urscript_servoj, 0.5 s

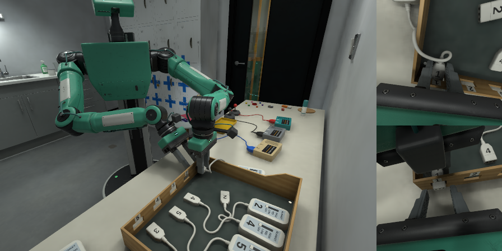R joints 58 -9 -71 71 -149 59 30, 649 278 35, 49 51 -71, 71 -70 -1, 41. L joints 59 38 -52 79 -118 100 78, 687 315 32, 1 0 -100, 74 -67 0, 25. Torso joints 586. Camera 1184 189 407, -91 14 -40, 17 98 -3
servoj([1.0153, -0.1535, -1.2379, 1.2316, -2.5923, 1.0249, 0.5196]) # right
rq_move(160) # right
servoj([1.0307, 0.6551, -0.9151, 1.3712, -2.0619, 1.7529, 1.3635]) # left
rq_move(198) # left
set_torso([0.586])

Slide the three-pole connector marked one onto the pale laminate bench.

servoj([1.0390, -0.1658, -1.2598, 1.1928, -2.5694, 0.9980, 0.5248]) # right
servoj([1.0250, 0.6586, -0.9136, 1.3972, -2.0585, 1.7611, 1.3825]) # left
rq_move(255) # left
set_torso([0.584])
